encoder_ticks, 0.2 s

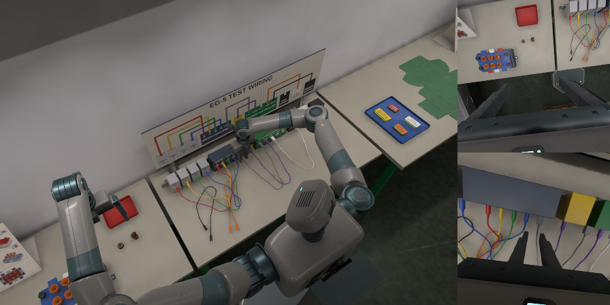R joints 87 27 -102 86 88 -76 56, 666 -140 87, 0 0 -100, 5 -100 0, 29. L joints 0 125 18 91 126 -104 11, 428 551 542, 0 0 -100, 0 -100 0, 128. Torso joints 787. Base. Camera -138 386 1513, 50 -28 -82, -53 -85 -4
3042,2355,886,3025,3051,1178,2688,29,2049,3467,2247,3084,3485,868,2175,128,787,0,0,2048

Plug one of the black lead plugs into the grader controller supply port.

3059,2328,874,3119,3050,1178,2591,29,2046,3470,2249,3077,3486,866,2171,128,784,0,0,2048
